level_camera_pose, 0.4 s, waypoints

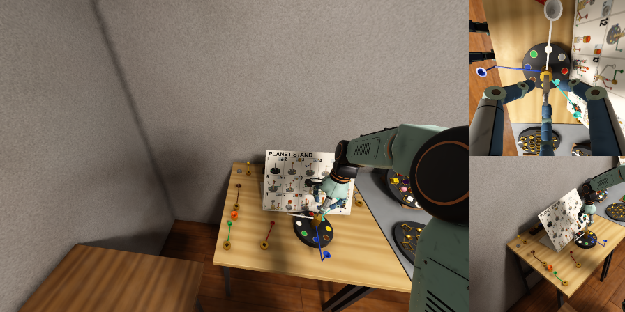R 347 553 406, -1 100 0, 59 1 81, 45, tips 0 -31 146, 27 15 146, -27 15 147. Base. Camera 733, 0 61 79, 100 0 0
R587638351499600500559501581045t500500500i500500500m500500500 B500500500

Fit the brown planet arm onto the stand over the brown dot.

R579625355499600499545501589046
